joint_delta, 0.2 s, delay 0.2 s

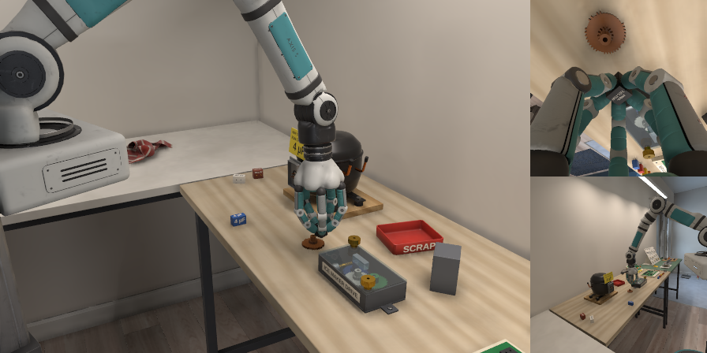R joints 21 48 103 -12 30 90, 540 -210 73, -3 -10 -99, -18 -98 10, 19, tips 0 -18 147, 18 -6 148, 10 13 146, -11 15 147, -16 -5 147. Torso joints 831. Base. Camera -208 -804 550, 65 67 -36, 71 -71 -3

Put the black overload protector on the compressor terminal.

R488423566508470319485t500507497i489503495m497493496r506492495l509502495 B500500500
